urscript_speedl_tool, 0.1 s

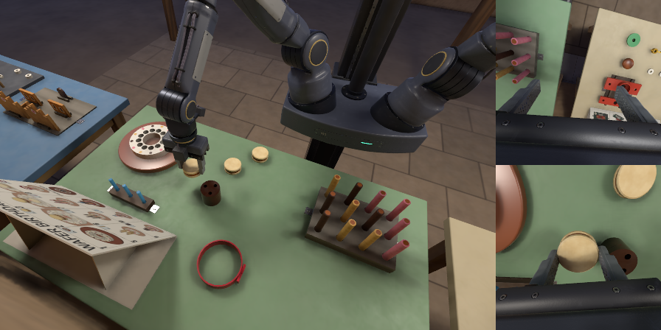R -151 573 448, 0 100 0, 96 0 -28, 57. L 582 354 231, 0 100 0, 96 0 -28, 110. Base. Camera 659, 2 78 62, 100 -3 0

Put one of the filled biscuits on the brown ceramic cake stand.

speedl(in_tool([0.079, -0.219, 0.000, 0.00, 0.00, 0.00]), a=5) # right
rq_move(128) # right
speedl(in_tool([0.000, 0.000, 0.000, 0.00, 0.00, 0.00]), a=5) # left
rq_move(0) # left
set_base([0.000, 0.000, 0.00])
